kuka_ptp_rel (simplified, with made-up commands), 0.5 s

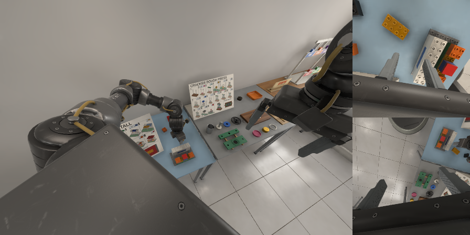R joints 156 3 -128 118 -29 44 -152, 383 -49 550, 0 0 -100, 0 100 0, 110. L joints 61 44 -94 104 -65 -29 -59, 436 286 97, 9 -4 -100, -39 -92 0, 50. Torso joints 835. Base. Camera 110 50 806, 50 40 -77, 62 -78 0

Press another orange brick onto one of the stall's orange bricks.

R: PTP_REL {A1 -0.03, A2 -0.10, A3 0.04, A4 -0.08, A5 0.00, A6 0.03, A7 0.05}
L: PTP_REL {A1 -1.45, A2 6.68, A3 0.23, A4 -16.46, A5 5.63, A6 10.81, A7 -15.58}
